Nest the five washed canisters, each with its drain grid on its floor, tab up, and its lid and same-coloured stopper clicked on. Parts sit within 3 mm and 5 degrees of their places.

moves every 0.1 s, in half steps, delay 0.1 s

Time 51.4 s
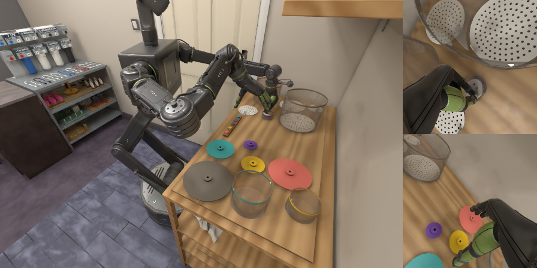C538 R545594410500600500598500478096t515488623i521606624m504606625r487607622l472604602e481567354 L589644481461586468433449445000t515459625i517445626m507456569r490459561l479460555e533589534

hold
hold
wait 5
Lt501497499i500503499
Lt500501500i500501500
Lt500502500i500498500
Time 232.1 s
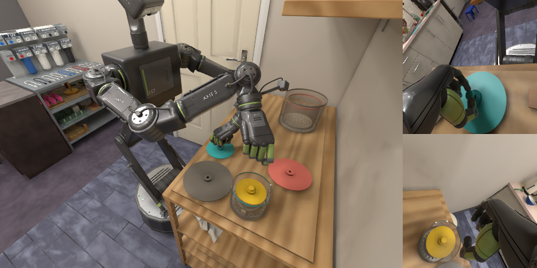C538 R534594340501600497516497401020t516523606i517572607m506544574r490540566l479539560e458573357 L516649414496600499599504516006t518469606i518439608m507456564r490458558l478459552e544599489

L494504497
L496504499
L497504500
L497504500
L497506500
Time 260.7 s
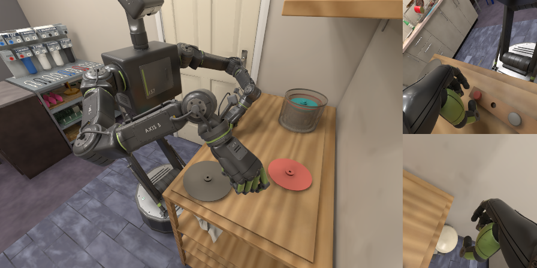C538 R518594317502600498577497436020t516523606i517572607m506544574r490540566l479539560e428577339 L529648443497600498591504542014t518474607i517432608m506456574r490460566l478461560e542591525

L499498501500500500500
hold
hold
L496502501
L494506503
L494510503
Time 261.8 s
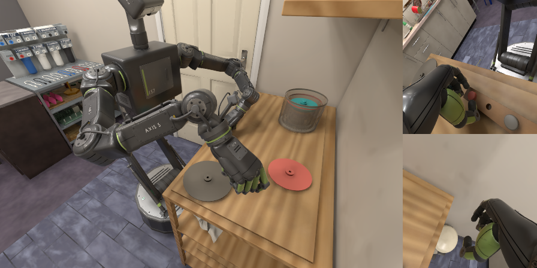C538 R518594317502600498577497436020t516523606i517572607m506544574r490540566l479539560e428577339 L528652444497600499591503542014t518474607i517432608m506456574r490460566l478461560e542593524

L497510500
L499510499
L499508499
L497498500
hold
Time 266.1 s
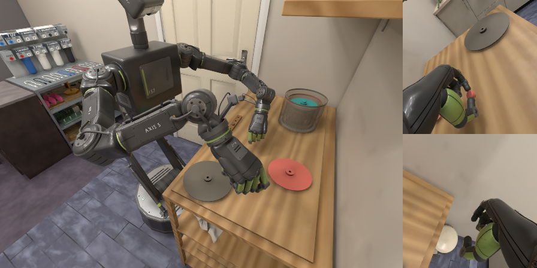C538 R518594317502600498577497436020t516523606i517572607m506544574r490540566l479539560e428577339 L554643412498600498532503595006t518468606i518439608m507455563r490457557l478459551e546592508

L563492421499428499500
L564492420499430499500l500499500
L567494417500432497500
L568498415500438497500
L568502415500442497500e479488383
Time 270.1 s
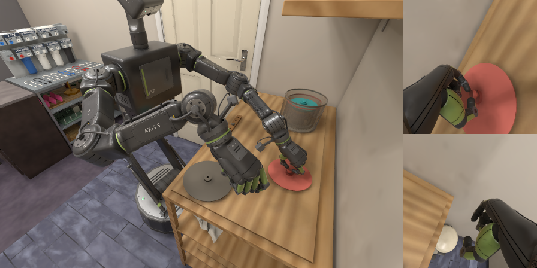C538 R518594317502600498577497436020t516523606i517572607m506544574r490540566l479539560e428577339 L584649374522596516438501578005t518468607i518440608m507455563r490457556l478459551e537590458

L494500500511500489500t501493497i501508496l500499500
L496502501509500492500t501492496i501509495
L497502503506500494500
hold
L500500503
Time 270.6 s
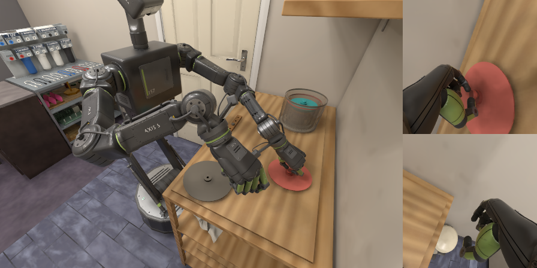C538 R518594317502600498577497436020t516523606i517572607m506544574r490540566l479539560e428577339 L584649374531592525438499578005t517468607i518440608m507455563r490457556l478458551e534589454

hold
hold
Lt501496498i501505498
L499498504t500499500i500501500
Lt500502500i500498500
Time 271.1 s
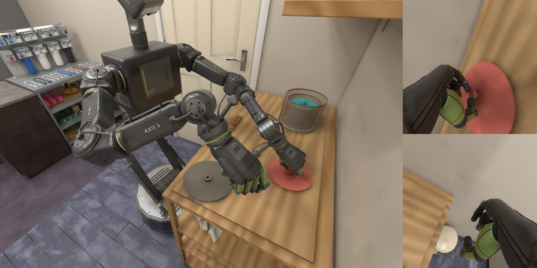C538 R518594317502600498577497436020t516523606i517572607m506544574r490540566l479539560e428577339 L584649374531591526437499578005t517468607i518440608m507455563r490457556l478458551e534589453

L500498503t500505501i500495500
Lt500508501i499491499m500501503r500501502l500501501
Lt500504500m500500506r500502505l501502505
Li499497500m500500506r500501504l500501503
Lt500499499m500500506r500503504l501502505
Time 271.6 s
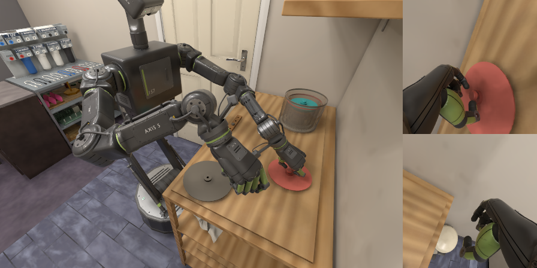C538 R518594317502600498577497436020t516523606i517572607m506544574r490540566l479539560e428577339 L584649373531592526438499578016t517475607i517432607m507456567r490458560l478460554e534589454

Lm500501505r500502504l501501504
Lm500501504
L499496504
L500496506r500500502l500500501
L500496506l500500501
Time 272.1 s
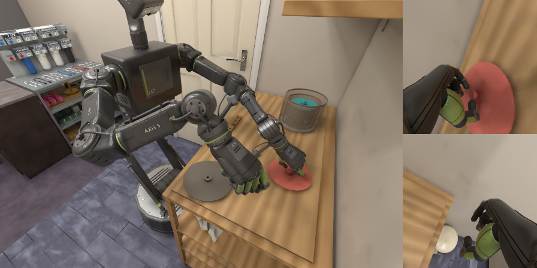C538 R518594317502600498577497436020t516523606i517572607m506544574r490540566l479539560e428577339 L584649374531592526438499578014t518474607i517432608m507457574r490460564l479461558e534589454

Lr500499501
Lr500499501
hold
L497498503499500501500
L499498504496500504500
L500500503489500508500
L500500503483500514500
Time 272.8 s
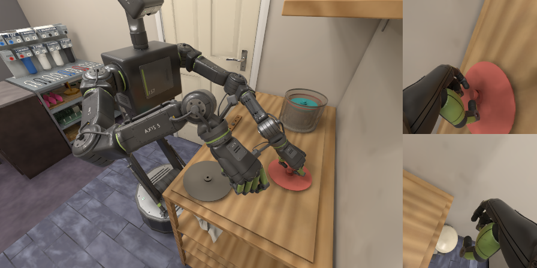C538 R518594317502600498577497436020t516523606i517572607m506544574r490540566l479539560e428577339 L584649374530592525437499578014t518474607i517432608m507457574r490460566l479461559e535589455

L499504504480500520500
L499504504477502523500
L499502504477502523500
L501502504479500521500
L500502503482498518500
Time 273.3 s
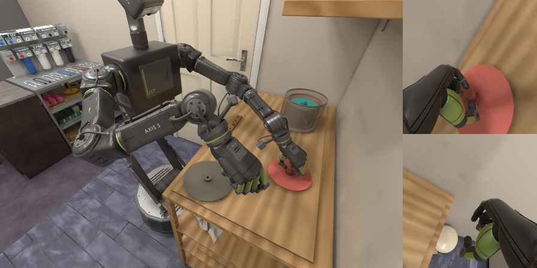C538 R518594317502600498577497436020t516523606i517572607m506544574r490540566l479539560e428577339 L584650373513599507438502578014t518474607i517432608m507457574r490460566l479461559e538592462

L497502503487500513500
L497500503493500507500
hold
hold
hold
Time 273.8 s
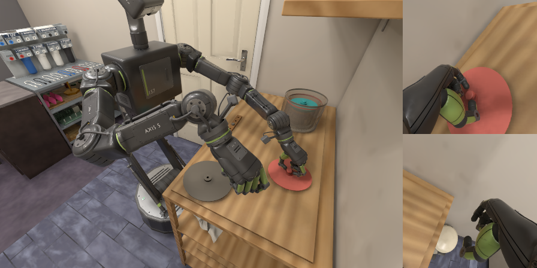C538 R518594317502600498577497436020t516523606i517572607m506544574r490540566l479539560e428577339 L583651373502600497437504578014t518474607i517432608m507457574r490460566l479461559e538594464

Lt500495500i501505500
L496498504
Li501505500
Li500505500
Lt500499500i500503500
Lt500501499i500502499r500500499
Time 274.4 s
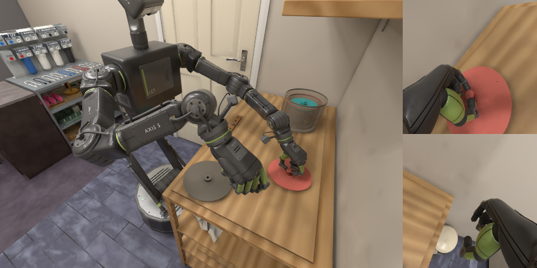C538 R518594317502600498577497436020t516523606i517572607m506544574r490540566l479539560e428577339 L583651373502600497437504578007t517469607i518438608m507457574r490460566l479461559e539594465

Lt500497498i501505497m500500497r500500497l500500498
Lt501494496i502507495l501500497
L499496501i501506497m500500497r500500497
L499494501t501492497i501508497m500500497r500500497l501499497
L500492503t500493498m500500497r500500497e501490499
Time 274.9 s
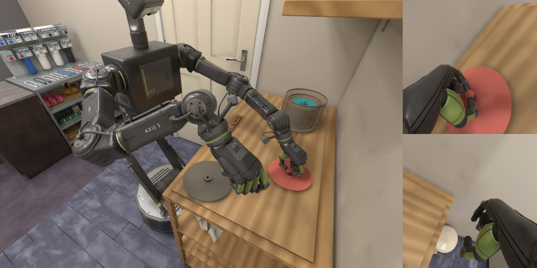C538 R518594317502600498577497436020t516523606i517572607m506544574r490540566l479539560e428577339 L583651373502600497437503578005t518468605i518440607m507457570r490460563l479461557e539594465

L503492506m500500497r500500497l500500498
L507494507m500500497r500499497l500500498
L508496509
L508496509m500500497r500499497l500499498
hold
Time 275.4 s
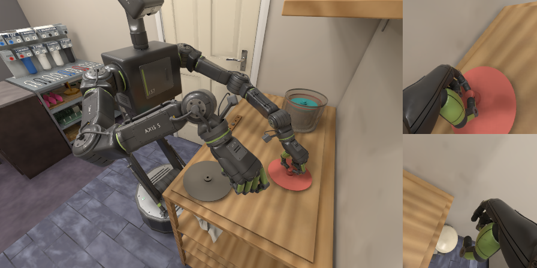C538 R518594317502600498577497436020t516523606i517572607m506544574r490540566l479539560e428577339 L585650374502600497437504578005t517468606i518440608m507457566r490459558l479460553e539592465

hold
Lm500499499r500499499l500499499
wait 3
L499500504
L499502504
L497504503
L497504503
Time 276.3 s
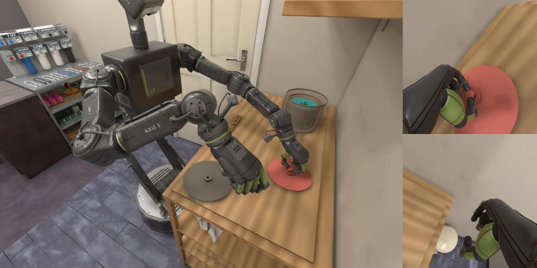C538 R518594317502600498577497436020t516523606i517572607m506544574r490540566l479539560e428577339 L585650375502600497437503578005t517468606i518440608m507456563r490458556l478458551e539593465

L499506501
L499506501
L497508503
L497506503
L499504501
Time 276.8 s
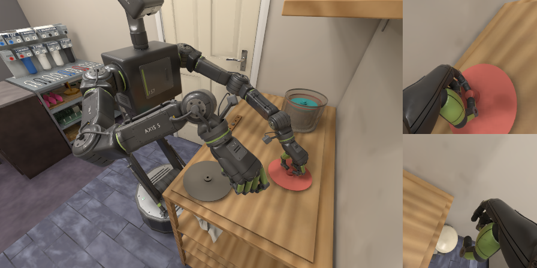C538 R518594317502600498577497436020t516523606i517572607m506544574r490540566l479539560e428577339 L585653374502600497437503578005t517468606i518440608m507456563r490458556l478458551e539594465

hold
L497498503
hold
hold
hold
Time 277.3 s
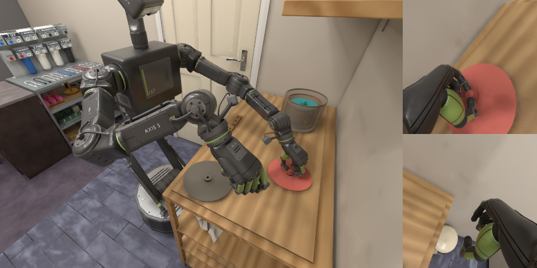C538 R518594317502600498577497436020t516523606i517572607m506544574r490540566l479539560e428577339 L585653374502600497437504578005t517468606i518440608m507456563r490458556l478458551e539594465

hold
L500498503
Lt501495498i501506497m500499499r500499499
Lt500498499i500502499m500500499r500499500
L497496503t500501500i500499500m500501500r500501500
L497496503t500504501i500497500m500501501r500501500
Lt500504501i500497500
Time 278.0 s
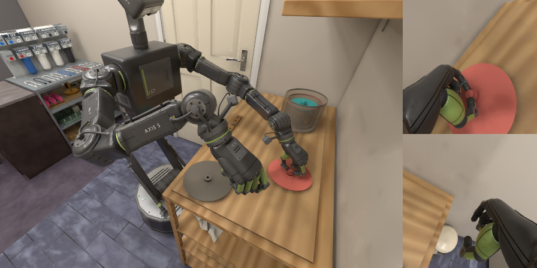C538 R518594317502600498577497436020t516523606i517572607m506544574r490540566l479539560e428577339 L585653374502600497437503578006t518468606i518438608m507456563r490458556l478458551e539594465

Lt500503500
hold
hold
Li500499500m500500504r500501504l500500502
L499494501t500499500m500500506l501502505
L499490501m500500506r500501507l500501503
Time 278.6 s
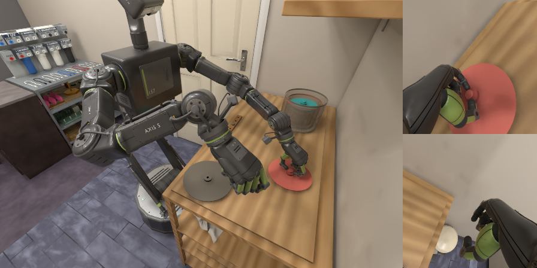C538 R518594317502600498577497436020t516523606i517572607m506544574r490540566l479539560e428577339 L585653374502600497437503578011t518472607i518435608m507456565r490459557l478458552e539594465

L497484503m500500506l500502505
L499480504r500500504l500501504
L499484504m499500503l501501503
Lr500500502
Lm500500501l500500501
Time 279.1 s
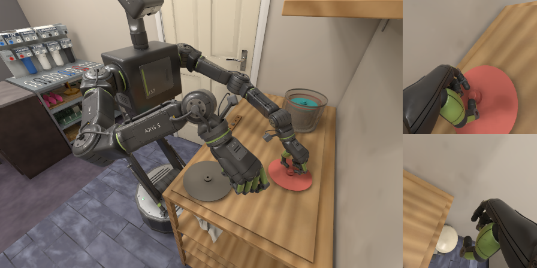C538 R518594317502600498577497436020t516523606i517572607m506544574r490540566l479539560e428577339 L585650375502600497437504578011t518471607i518434608m506456573r491460565l478461559e540592465

L499498501l500500501
hold
Lt500495500i500506500
hold
Li501506500
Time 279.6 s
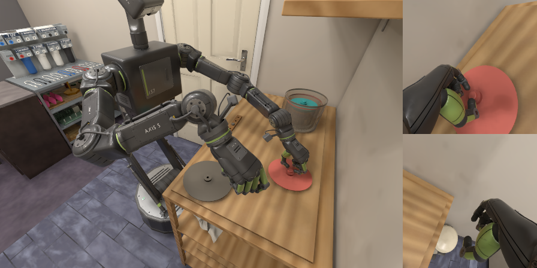C538 R518594317502600498577497436020t516523606i517572607m506544574r490540566l479539560e428577339 L585650374502600497437503578007t518469607i518437608m506456574r491460566l479461560e540592465

Li501506500
Lt500499500i501506500
Lt500499500i501506500
Lt500497500i501505499
Lt500497500i500504499
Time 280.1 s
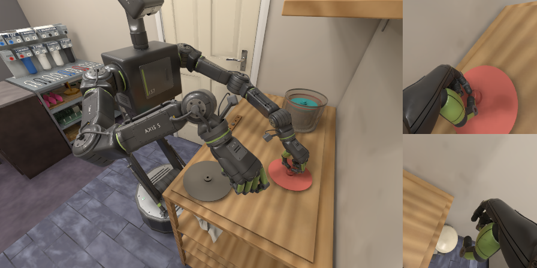C538 R518594317502600498577497436020t516523606i517572607m506544574r490540566l479539560e428577339 L585650374502600497437504578000t518465607i519446609m506456574r491460566l479461560e540592465

Lt500496500
Lt500496500
L497500503t500495500
L497514503t500495499
L499528501t500498498i500503498l500500499
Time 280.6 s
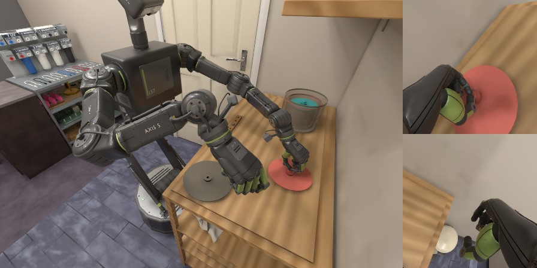C538 R518594317502600498577497436020t516523606i517572607m506544574r490540566l479539560e428577339 L585650374502600497437504578000t518460607i519448608m507456574r491460566l479461560e540593465

L499540504t501497498i501504498m500500498r499500498l500500498
L497550506t501494497i501507497m500500497r500500497l501500497
L497550506t502491496i502509496m500500497r500500497
L496548507m500500497r500500497l501499497
L496536507i501508498m500500497r500500497
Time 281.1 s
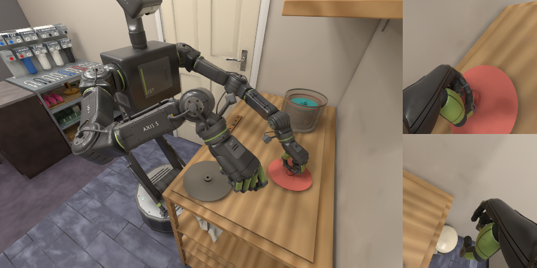C538 R517594318503600498577496436020t516523606i517572607m506544574r490540566l479539560e429577339 L586652374503600495437506578000t517461603i520450605m507456571r490460563l479461557e538594463

L496522507m500500497r500500497l500500498
L496510507m500500497r500500497l500500498
L496500507m500500497l500500498
L494498506t501491497i500507497m500500497r500499497l500499498
L496498504m500500497l500499498
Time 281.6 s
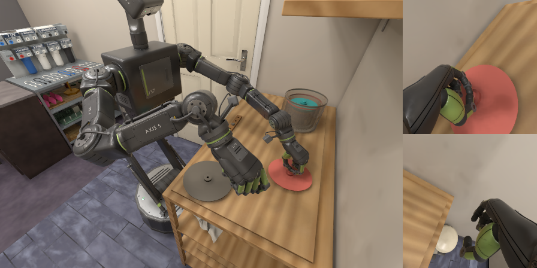C538 R518594317502600498577497436020t516523606i517572607m506544574r490540566l479539560e429577339 L586651374502600497437504578000t518460605i521450606m507456566r490460559l479460553e539593464

hold
Lm500499498r499499499l500499499
hold
L499496504t501498498i500501498m500500502r500500501l500500501
L499494504t500508501i498489501m500501507r500501504l500501503
Lt500515500i497480501r500501508l501502507
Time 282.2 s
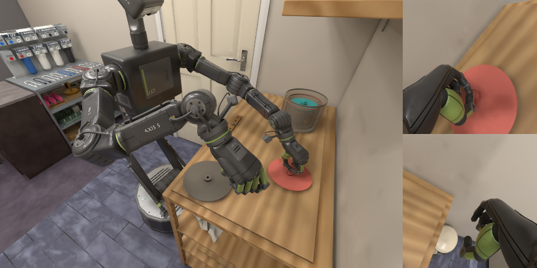C538 R518594317502600498577497436020t516523606i517572607m506544574r490540566l479539560e428577339 L585651374502600498437503578000t517460606i520450607m507455563r490459557l478458551e539593465

Lt499517502i497481501m500500506
L499494501t500512502m499500506
Lt500505500r500500502l500500502
L497500503m500500502r500500502
L497508503
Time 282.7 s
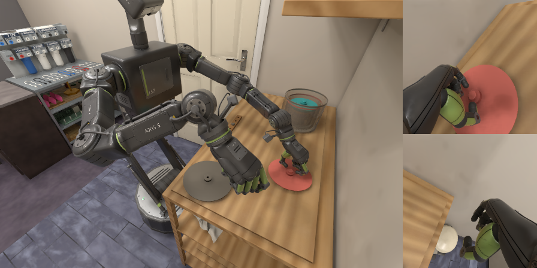C538 R518594317502600498577497436020t516523606i517572607m506544574r490540566l479539560e428577339 L585650375502600497437504578020t517478607i517429608m506457574r490460565l479461558e539593465

L497512503
L499512501
L499512501
L499512501
L497508503
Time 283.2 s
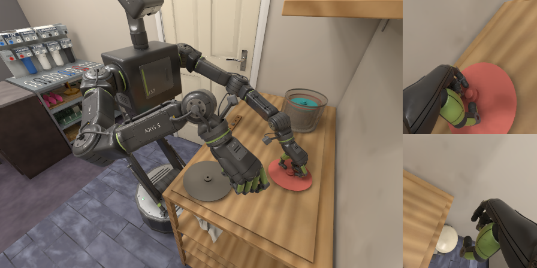C538 R518594317502600498577497436020t516523606i517572607m506544574r490540566l479539560e428577339 L585654374502600497437503578020t517477606i517428608m506456574r490460566l479461559e538595464

hold
hold
Lt501495500i501505500
hold
Lt500496500i500505500
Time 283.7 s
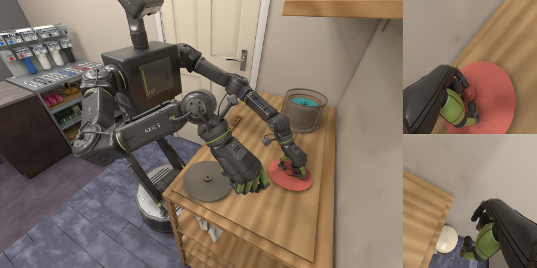C538 R518594317502600498577497436020t516523606i517572607m506544574r490540566l479539560e428577339 L585655374502600497437504578017t517475606i517431608m506456574r490460566l479461559e538595464

Lt500501500i500501500
Lt500498499i501504498m500500499r500500499
Lt500493498i501509496m500500497r500500497l500500497
Lt501489496i502512494l501500497
Li502511495m500500497r500500497
Lt501488496i502513495m500500497r500500497l501499498
Lm500500497l500500498
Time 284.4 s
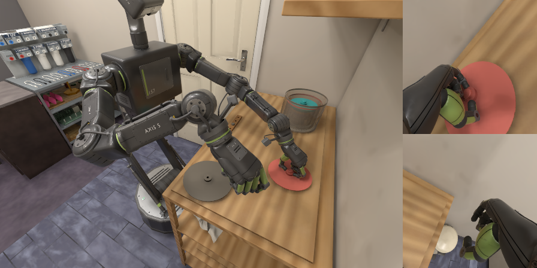C538 R518594317502600498577497436020t516523606i517572607m506544574r490540566l479539560e428577339 L585655375502600498437503578014t517474606i517433607m506456571r490460563l479460557e538595464

Lm500500497r500500497l500500498
L499492501m500500497r500500497l500500498
L499466504
L499434504m500500497r500499497l500499498
L501406507499498499500e523458517
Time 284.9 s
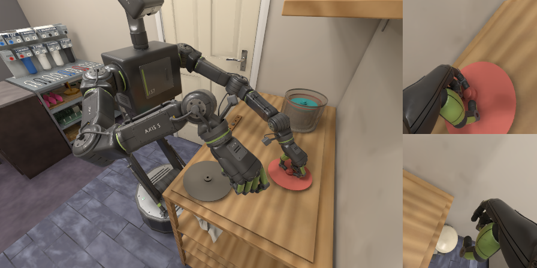C538 R518594317502600498577497436020t516523606i517572607m506544574r490540566l479539560e428577339 L585653375502600498437503578014t517474607i517434608m506456566r490460559l479460553e539594465

L501392513499496499500
L506390523500494500500m500499498r500499499l500499499
L508392528500494503500
L515396541499494501500
L521404552500494500500r499499499
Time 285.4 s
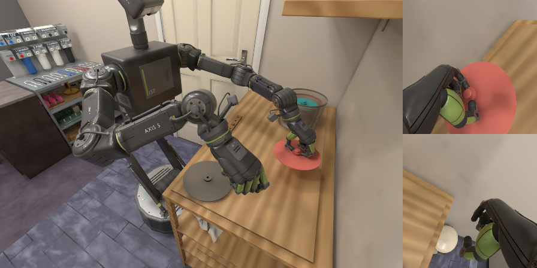C538 R518594317502600498577497436020t516523606i517572607m506544574r490540566l479539560e428577339 L587626378503600497434504575014t518474607i517434608m507455563r490458557l478458551e545583471

L528420568500494500500e518464550
L532436581500494500500e518470555
L536458593501494501500e512486567
L541472598501494501500e508490571
L543486601500494500500
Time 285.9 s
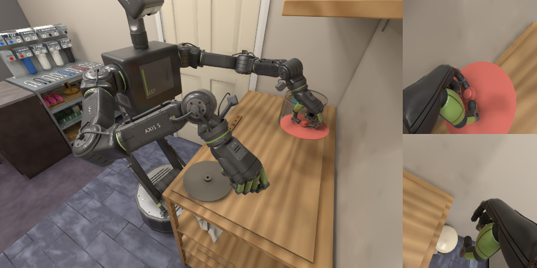C538 R518594317502600498577497436020t516523606i517572607m506544574r490540566l479539560e428577339 L595607397503600497430504571014t518474607i517434608m507455563r490458556l478458551e550575487

L542490599500492500500
L541492601500492500500
L541490601500494500500
L542492602500494500500
L541492601500494500500
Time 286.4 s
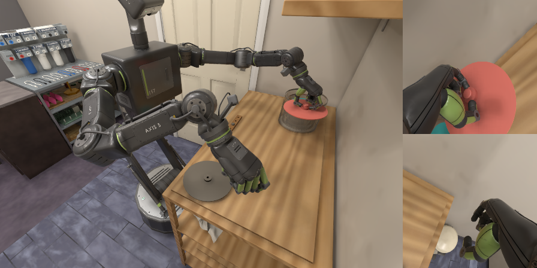C538 R518594317502600498577497436020t516523606i517572607m506544574r490540566l479539560e428577339 L608605424503600497425504566014t518474607i517434608m507455563r490458556l478458551e550575506

L539490599500492500500
L539492599501492501500
L541492601501494501500e489490540
L541494601500496500500e489486540
L542496599499496499500
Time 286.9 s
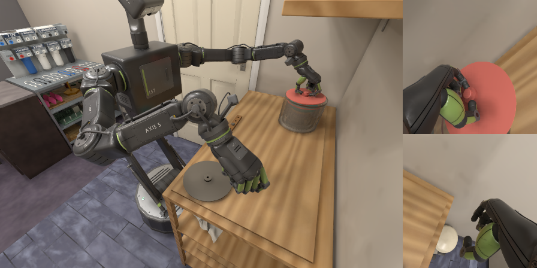C538 R518594317502600498577497436020t516523606i517572607m506544574r490540566l479539560e428577339 L619604451502600498421503562014t518474607i517434608m507455563r490458556l478458551e547574520

L539502596500496500500
L532508581501496499500
L521520558501496499500
L510514530
L501502510
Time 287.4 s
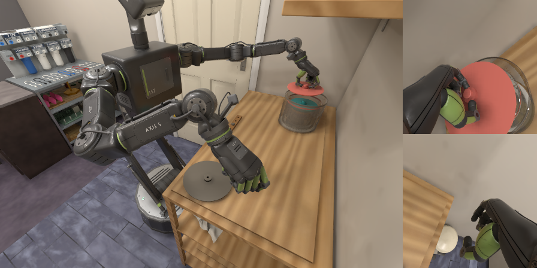C538 R518594317502600498577497436020t516523606i517572607m506544574r490540566l479539560e428577339 L630606473503600498419504559014t518474607i517434608m507455563r490458556l478458551e545573527

hold
hold
Lt500487494r500499500
hold
L494496497
